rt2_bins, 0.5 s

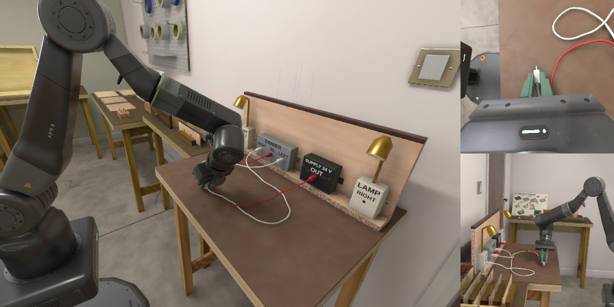R 514 -40 23, -7 57 -82, 99 12 0, 12. Base. Camera 296 -590 425, 44 78 -44, 88 -48 3

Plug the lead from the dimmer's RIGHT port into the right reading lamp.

0 140 115 169 128 128 95 255 128 128 128
